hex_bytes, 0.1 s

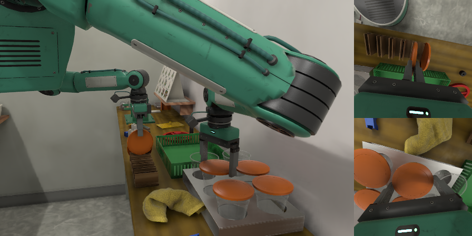R 118 325 761, 1 100 1, -62 -1 79, 102. L -143 315 1059, 1 100 0, -24 0 97, 6. Base. Camera 452, 0 23 97, 100 0 0

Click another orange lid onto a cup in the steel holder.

8008008008008008002A1801804798800800800F13800800800
